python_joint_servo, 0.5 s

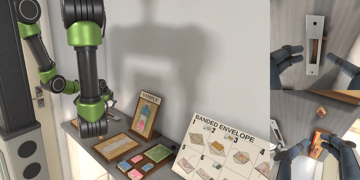R joints -61 -11 98 -45 -46 -108, 346 121 106, 21 27 -94, -94 -19 -27, 25, tips 0 -22 146, 12 21 146, -12 20 147. L joints 5 9 70 8 -40 168, 578 257 41, 0 0 -100, 100 -4 0, 48, tips 0 33 130, 12 -32 131, -12 -32 131. Torso joints 790. Base. Camera -319 -789 727, 70 62 -36, 66 -75 0
right.servo_j([-1.059, -0.187, 1.705, -0.789, -0.807, -1.877])
right.gripper.move(0.025)
right.move_thumb(0.000, -0.022, 0.146)
right.move_index(0.012, 0.021, 0.146)
right.move_middle(-0.012, 0.020, 0.147)
left.servo_j([0.093, 0.162, 1.224, 0.136, -0.695, 2.937])
left.gripper.move(0.048)
left.move_thumb(0.000, 0.033, 0.130)
left.move_index(0.012, -0.032, 0.131)
left.move_middle(-0.012, -0.032, 0.131)
torso.move(0.790)
base.move(0.000, 0.000, 0.000)

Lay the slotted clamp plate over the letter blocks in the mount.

right.move_thumb(0.000, -0.022, 0.145)
right.move_index(0.012, 0.020, 0.147)
left.servo_j([0.087, 0.166, 1.181, 0.106, -0.654, 2.980])
left.move_thumb(0.000, 0.033, 0.129)
left.move_middle(-0.012, -0.031, 0.131)
